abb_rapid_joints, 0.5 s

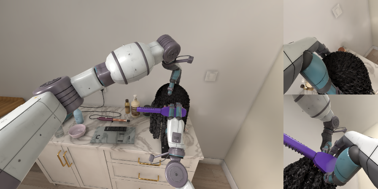R joints 15 13 -25 122 78 33 -83, 643 -97 389, 100 -9 2, -2 -3 100, 53, tips 19 19 153, 30 92 155, 5 94 155. L joints 99 18 -70 86 60 -81 42, 786 -110 461, 1 0 -100, -93 38 -1, 119, tips 22 12 151, 30 -129 153, 6 -131 155. Torso joints 544. Base. Head 6 29. Camera 148 8 751, 88 9 -48, 10 -100 0
T_ROB_R: MoveAbsJ [15.1,13.0,-25.3,122.5,78.1,33.5,-83.0], vmax, fine, tool0;
T_ROB_R: g_MoveTo 53.0;
T_ROB_R: Set_thumb [18.7,19.5,153.0];
T_ROB_R: Set_index [30.0,92.2,154.7];
T_ROB_R: Set_middle [5.3,93.6,155.3];
T_ROB_L: MoveAbsJ [99.4,18.0,-70.3,86.0,60.2,-80.9,42.3], vmax, fine, tool0;
T_ROB_L: g_MoveTo 119.0;
T_ROB_L: Set_thumb [22.2,11.7,150.9];
T_ROB_L: Set_index [29.7,-128.9,153.5];
T_ROB_L: Set_middle [5.8,-130.9,154.7];
Set_torso [544.1];
Set_base [0.0,0.0,0.0];
Set_head [5.6,28.5];

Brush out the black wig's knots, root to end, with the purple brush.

T_ROB_R: MoveAbsJ [15.6,13.1,-26.4,121.1,74.6,36.3,-80.2], vmax, fine, tool0;
T_ROB_R: g_MoveTo 38.4;
T_ROB_R: Set_thumb [26.7,70.5,137.1];
T_ROB_R: Set_index [29.4,58.4,144.7];
T_ROB_R: Set_middle [6.0,73.1,148.9];
T_ROB_L: MoveAbsJ [99.0,18.3,-70.6,86.4,59.9,-81.1,43.0], vmax, fine, tool0;
T_ROB_L: g_MoveTo 106.4;
T_ROB_L: Set_thumb [24.0,9.3,151.8];
T_ROB_L: Set_index [27.9,-112.0,157.8];
T_ROB_L: Set_middle [5.8,-125.9,154.7];
Set_base [0.3,0.0,0.0];
